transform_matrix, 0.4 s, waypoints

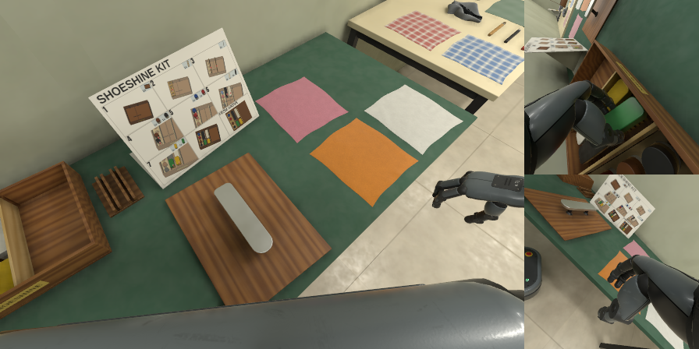R 303 -463 147, 1 0 -100, 71 71 0, 51, tips 17 12 124, 27 80 125, 6 80 125, -13 40 66. L 257 632 81, 16 31 -94, -55 82 18, 40, tips 17 -17 124, 26 -74 125, 6 -74 125, -14 -43 56. Base. Head -6 58. Camera 118 -7 667, 52 -5 -85, -10 -100 0
right matrix: -0.708 0.707 0.005 0.303 0.707 0.708 -0.003 -0.463 -0.006 0.002 -1.000 0.147; gripper: 0.051; thumb: 0.017 0.012 0.124; index: 0.027 0.080 0.125; middle: 0.006 0.080 0.125; ring: -0.013 0.040 0.066
left matrix: -0.819 -0.551 0.159 0.257 -0.489 0.816 0.309 0.632 -0.300 0.176 -0.938 0.081; gripper: 0.040; thumb: 0.017 -0.017 0.124; index: 0.026 -0.074 0.125; middle: 0.006 -0.074 0.125; ring: -0.014 -0.043 0.056
base: 0.000 0.000 0.000
head: -0.099 1.018

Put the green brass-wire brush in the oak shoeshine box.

right matrix: -0.707 0.707 0.005 0.303 0.707 0.707 -0.003 -0.463 -0.006 0.002 -1.000 0.141; index: 0.026 0.080 0.125; middle: 0.006 0.079 0.125; ring: -0.013 0.040 0.067
left matrix: -0.819 -0.552 0.158 0.257 -0.489 0.815 0.311 0.632 -0.300 0.178 -0.937 0.074; gripper: 0.026; thumb: 0.019 -0.039 0.119; index: 0.025 -0.062 0.123; middle: 0.006 -0.063 0.122; ring: -0.013 -0.043 0.056
base: 0.000 0.000 -0.001
head: -0.096 1.018
